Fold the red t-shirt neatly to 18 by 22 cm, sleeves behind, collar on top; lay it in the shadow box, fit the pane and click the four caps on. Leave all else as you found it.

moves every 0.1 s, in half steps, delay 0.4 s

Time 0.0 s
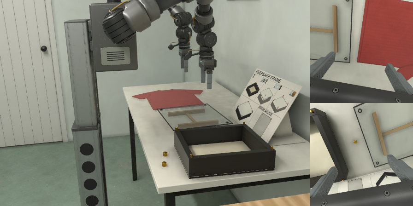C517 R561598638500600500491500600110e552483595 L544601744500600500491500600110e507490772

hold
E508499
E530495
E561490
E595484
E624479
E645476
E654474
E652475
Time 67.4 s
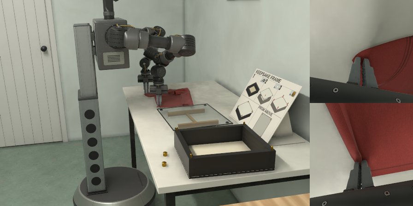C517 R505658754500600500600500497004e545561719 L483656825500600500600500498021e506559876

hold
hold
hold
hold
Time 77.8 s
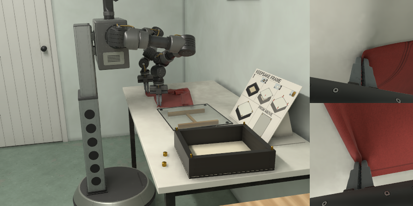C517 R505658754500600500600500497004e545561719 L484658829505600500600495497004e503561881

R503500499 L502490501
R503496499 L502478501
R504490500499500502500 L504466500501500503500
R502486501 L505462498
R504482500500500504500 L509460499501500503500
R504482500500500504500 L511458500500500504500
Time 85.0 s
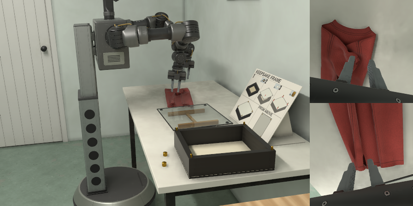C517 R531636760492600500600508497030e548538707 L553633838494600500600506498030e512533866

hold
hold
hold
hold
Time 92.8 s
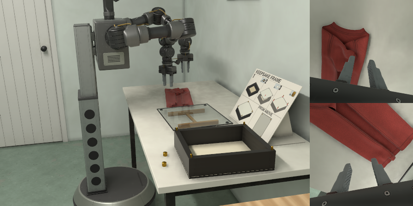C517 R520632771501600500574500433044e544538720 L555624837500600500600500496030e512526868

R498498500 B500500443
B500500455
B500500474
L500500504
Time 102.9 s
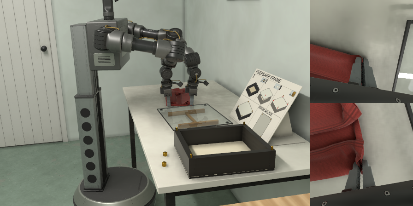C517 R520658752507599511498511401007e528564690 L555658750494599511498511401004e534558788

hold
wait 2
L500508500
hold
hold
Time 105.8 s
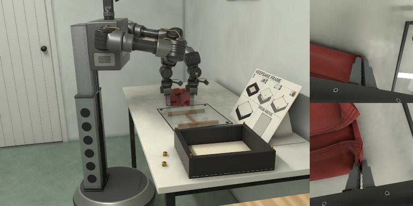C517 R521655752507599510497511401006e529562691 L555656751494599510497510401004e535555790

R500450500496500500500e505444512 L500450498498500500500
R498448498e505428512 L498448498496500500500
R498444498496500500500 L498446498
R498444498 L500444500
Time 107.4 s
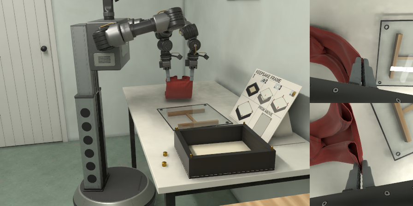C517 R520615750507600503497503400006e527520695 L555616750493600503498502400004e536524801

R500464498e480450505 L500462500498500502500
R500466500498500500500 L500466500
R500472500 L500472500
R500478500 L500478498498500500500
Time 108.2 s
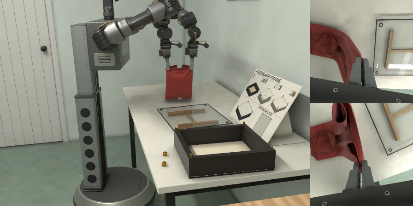C517 R520600750507600500497500400006e522506695 L555600750493600501498500400004e533513802

hold
hold
hold
R499502510500500498500 L499500512500500502500
R498502522498498496500 L498500524
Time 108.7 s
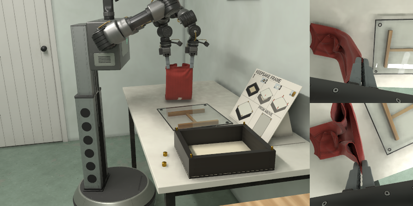C517 R520598750507600500497500400006e521504695 L555599749493600500498500400004e533512803

R499504538 L499502540500500502500
R501504548 L501504548
R500508554 L502506554
R502510556 L502510556498500502500
R502514556498500500500 L500514556
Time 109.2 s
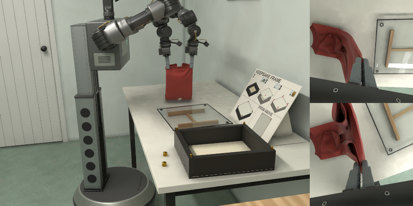C517 R520599754509600499498499400006e521505699 L555599753492600500498500400004e533512807

R500516554 L500518554
R498520552498500500500 L501520550498500500500
R499522546498500500500 L501520546496500500500
R502522536496500500500 L501520538496500500500
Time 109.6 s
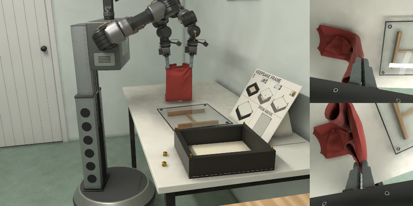C517 R521600763509600499498499400006e521506707 L555600762491600499498499400004e535512814

R502518526 L500518528
R501510516 L499512516498500500500
hold
hold
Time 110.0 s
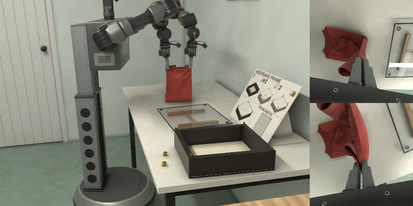C517 R521604773509600497498497400006e520510718 L556604772491600497498497400004e536515825

L500498498
hold
hold
R500500498 L500500498 B500500501
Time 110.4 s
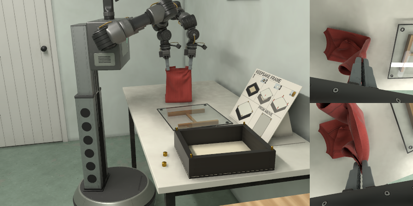C517 R521606775509600495498496400006e519512723 L556606775491600496497496400004e536516830

R500500496500502500500 L500500496 B500500503
L500500494 B500500505
R498500496 L501500492500502500500 B500500507
R500500494500502500500 L501500490 B500500510
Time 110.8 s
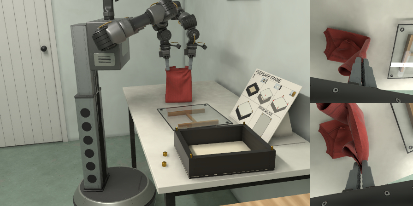C517 R521606775509600496498496400006e519512723 L556606775491600496498496400004e536516830

R501500490 L501500488500502500500 B500500512
R501500488500504500500 L501498484500504500500 B500500514
R502500484500504500500 L502498480 B500500515
R504498482500506500500e501492486 L503500474500506500500 B500500518
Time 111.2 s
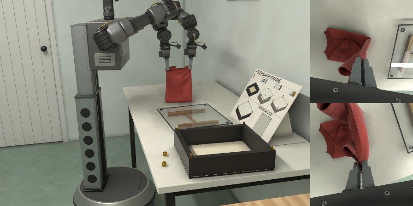C517 R521606776509600496499496400006e520512724 L556606776491600496498496400004e535516830

R505498478500506500500 L503500472498506500500 B500500519
R503500476500508500500 L504500468498508500500 B500500521
R504500474500508500500 L505498464500508500500 B500500522
R504500472500508500500 L504500460500508500500 B500500523
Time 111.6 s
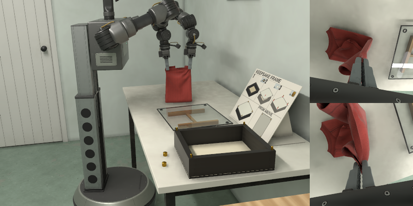C517 R521606778509600496500496400006e522512725 L555606778491600496500496400004e533516831

R506500469500508500500 L505500458500508500500 B500500523
R507500467500510500500 L505500456500508498500 B500500524
R505500466498510500500 L506500454500510498500 B500500525
R506500466498510500500 L505500454498510500500e501498451 B500500525
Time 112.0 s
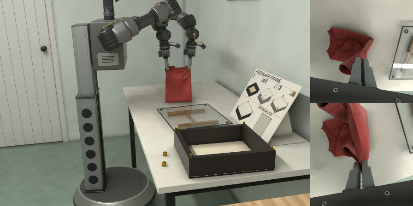C517 R520606779509600496502496400006e526511728 L555606780491600496501496400004e528517831

R504500466500510500500 L505500454498510500500e500496451 B500500525
R508498465500510500500 L508498455500510500500 B500500525
R506498464500510500500 L508498452500510500500 B500500525
R507500464500510500500 L507500452500510500500 B500500524
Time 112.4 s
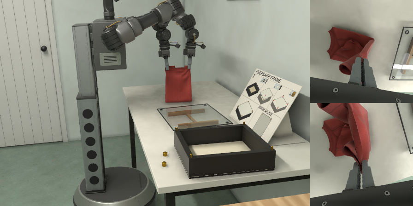C517 R520606780509599496502496400006e530511730 L555606780491600496502496400004e524517829

R506500464500510500500 L506500451498510499500 B500500523
R506500466499510502500 L506500453500510500500 B500500522
R505500468499510502500 L507500453500510500500 B500500521
R506500468500510500500 L507500455500510500500 B500500520
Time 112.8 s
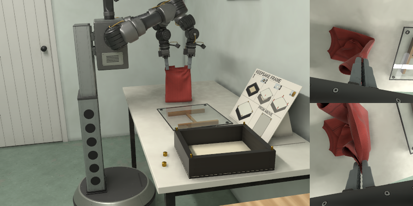C517 R520606780509599496502496400006e533510731 L555606781491600496502496400004e520517827

R506500468500510500500 L506500459498508499500 B500500518
R505498472498508499500 L505500463498508499500 B500500516
R505500474498508499500 L504500465500508500500 B500500514
R504500477500506500500 L504500467500508500500 B500500513
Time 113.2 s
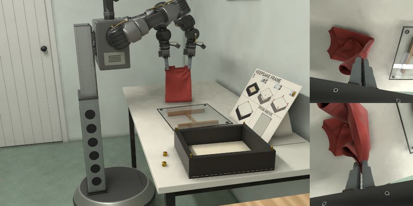C517 R520606779509600496502496400006e538511733 L555606780491600496502496400004e515518822

R504500478500506500500 L503498469501506498500 B500500510
R502498481500506500500 L504498473501504498500 B500500508
R503498484 L502500477500504500500 B500500506
R502500487500504500500 L503500484500504500500
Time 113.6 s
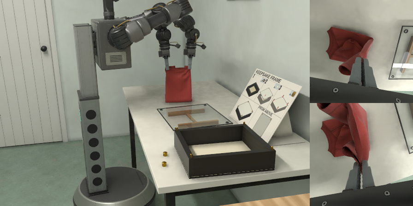C517 R520606778509599496501496400006e541510734 L555606779491599496500496400004e512519818

R501500489 L502500487 B500500502
R502500492500502500500e498492495 L501500489500502500500
R501500494500502500500 L500500491
R500500496 L499500493
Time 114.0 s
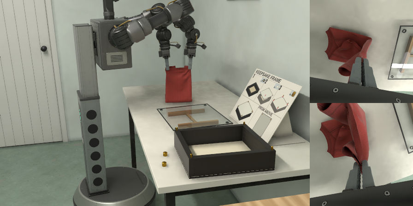C517 R521606777509599496499496400006e542510733 L555606777491600496499496400004e511520814

hold
hold
L500500500500502500500
hold
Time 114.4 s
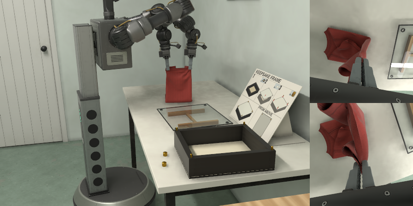C517 R521606776509599496498496400006e542509732 L556606775491600497498496400004e510520812

hold
hold
hold
R499504506 L499504506
R500510513 L500510513
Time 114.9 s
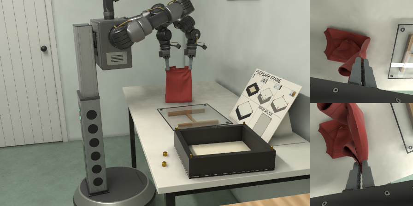C517 R521606775509600496498496400006e542509732 L556606775491600497497497400004e510520811

R499516520500502500500 L499516520
R499518524 L499520524497500501500
R499522529 L500522527
R500524531498500499500 L501524530
R499528533 L498528530498500499500
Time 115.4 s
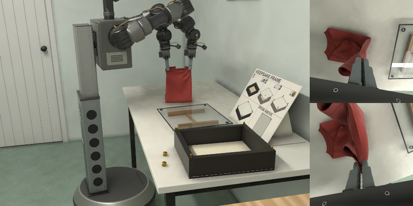C517 R521607777509600495498496400006e542511734 L556607776491600497497497400004e511521814

R499530533 L499532533496500498500
R498534535497500501500 L500534536496500500500
R500538536 L499536538
R500538536496500500500 L499538538497500501500
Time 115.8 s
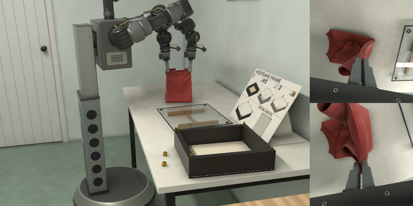C517 R521611782509599495497495400006e542514738 L556611781491599496498496400004e512522818

R500540536 L500540536496500500500
R499542538496500498500 L499542538
R498544539 L499542538496500500500
R497546537496498500500 L499546538496500500500
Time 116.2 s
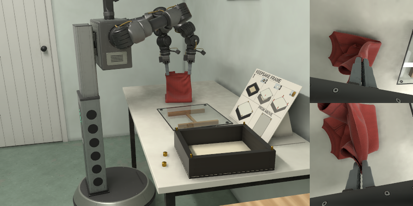C517 R521619789508599493497493400006e539521748 L556618788491599494497494400004e513527827

R498544535 L500546536494500499500
R499546533496500500500 L499548533
R500546531 L498546530496500500500
R497546528496500498500 L500544527
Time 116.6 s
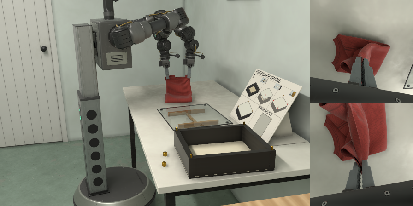C517 R521627796509599490497491400006e536528756 L555627795491599491497491400004e514533834

R499544524498500499500 L499544524496500500500
R498544521498500499500 L498544521
R499544520 L499544520
R498540517498500499500 L501540516498500499500
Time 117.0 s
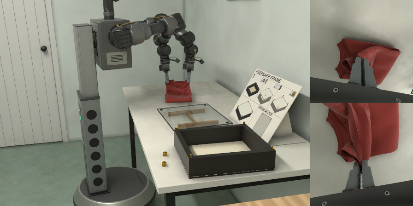C517 R521636803509599488497488401006e532536763 L555636802491599488497488401004e514539840

R499538515 L499538515
R500534513e489540513 L498536513
R499532511500500500500e494542504 L499532511498500499500
R499528506e497542501 L501528507
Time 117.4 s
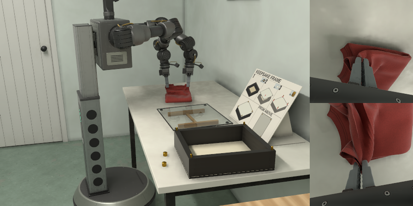C517 R521645807509599486497486401006e528543768 L555644806490599487497486401004e514545842

R500522504e497536501 L500520504
Re499522502 L499514502
hold
R500500500
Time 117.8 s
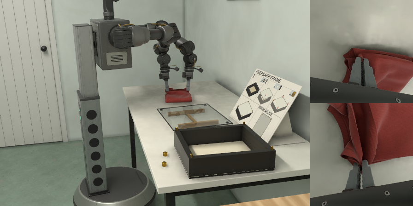C517 R520650809509599485497486401006e527549770 L555651808491599486497486401004e513549843

hold
hold
hold
R499498502500500500509 L499498502502500501511
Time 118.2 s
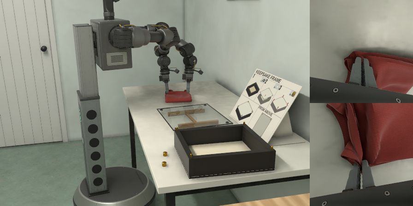C517 R520653810509599485497485401006e526554770 L555654809491599485497485401004e513551843

R499498506504500502524 L500496504504498500526
R499496511508500502500 L500496509509498500500
R503496513512500499525 L500496513513500500533
R502494514514500498500 L501494516515500501500
R501492516516500499507 L501490516515500501510e500498482
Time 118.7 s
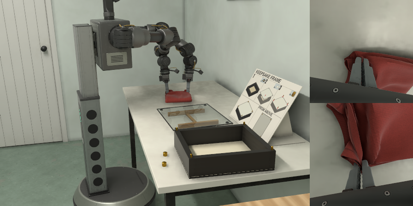C517 R520653810509599485497486401006e526554770 L555653809491599486497486401004e513551843

R499486515513500500500 L500486513513500500500
R500480513511500501500 L499482511511500501500
R500470509509500500500 L500470509509500500500
R500458504 L500458504507500499500
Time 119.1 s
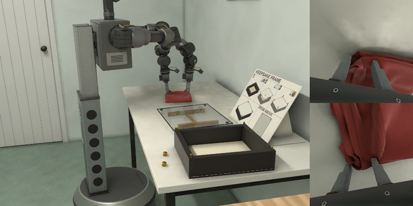C517 R521653812509599493498493400050e529553767 L555652812491599494498494400050e514550840

R500446496506500501500 L500444496505500498500
R500440487506500501500 L498440486504500500500
R499440470506500501500 L500438473506500501500
R499446457504500500500 L499446457506500501500
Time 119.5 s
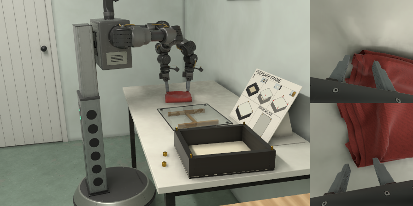C517 R521648815509600501498501400050e532549764 L555648814491600501498501400050e514546838

R498456441 L497456438
R500464428 L498464428
R498474423e528470447 L497476425
R498482423497500501500e520456454 L498482423
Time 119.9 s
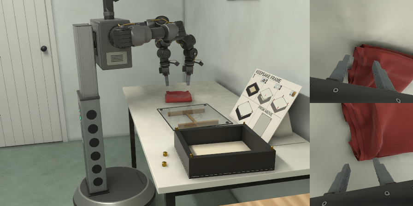C517 R520638813509600504498504400050e536543759 L555638812491600504498504400050e514540837

R498488428e515460461 L497488425497500501500
R497492434496500500500 L497492434496500500500
R496496445 L498496445
R499498457496500500500 L499500457
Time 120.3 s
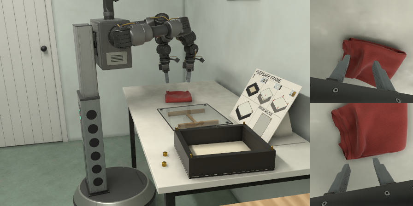C517 R520630798509599505498506400050e543534747 L555630797491599506498506400050e514536824

R501500476 L501500476498500499500
hold
hold
R499500502
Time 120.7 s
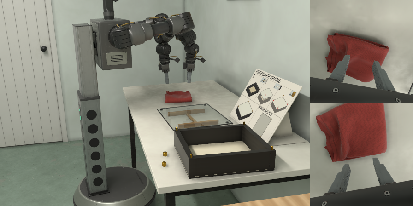C517 R520629786509599504498504400050e546531741 L555629785491600504498504400050e514536815

hold
R500500500
R499500502 L499500502 B500500498
R498500504500498500500 L499500506 B500500495
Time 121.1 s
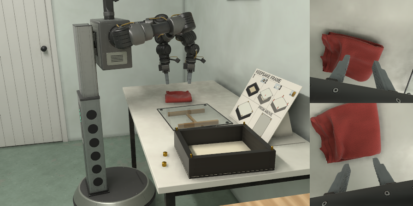C517 R520629784509600502498503400050e546531740 L555629783491600504498503400050e514537815

R497500505 L498500508 B500500491
R498500508500498500500 L498498508500498500500 B500500489
R497500510500498500500 L497498512500496500500 B500500486
R496498514500496500500 L496500518500496500500 B500500484
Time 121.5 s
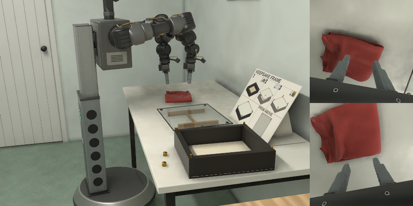C517 R520629784509600502497503400050e546531740 L555629783491600503498503400050e514537815

R494498517500494500500 L495500524500496500500 B500500482
R495500522500494500500 L496500529499494502500 B500500480
R494500524500494500500 L495500533500492500500 B500500479
R494500526500492500500 L494500536500492500500 B500500478
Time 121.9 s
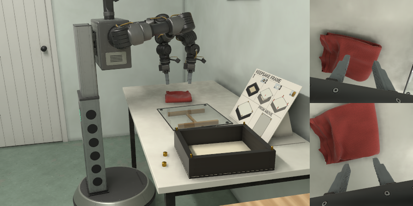C517 R520629782509600502496502400050e544531737 L555629780491600503496503400050e517536814

R493500528500490500500 L493500540500492500500 B500500477
R493500531500490500500 L493498542500490500500 B500500476
R491500533502492501500 L493500544500490500500 B500500475
R491500533502490501500 L492500544500490500500 B500500475
